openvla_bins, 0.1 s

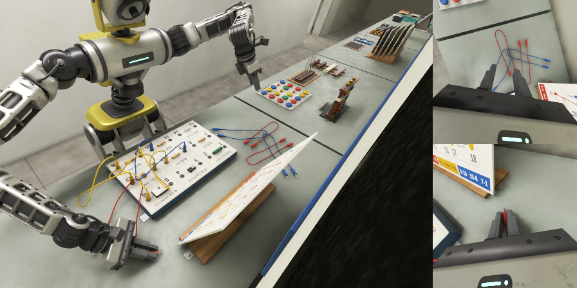R -175 296 626, 76 46 46, 4 67 -74, 11. L 150 -234 894, 36 58 73, 31 66 -68, 37. Base. Camera 1470, 11 -74 -67

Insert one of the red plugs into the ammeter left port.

128 128 128 128 129 127 60 128 128 128 128 128 128 85 128 128 128
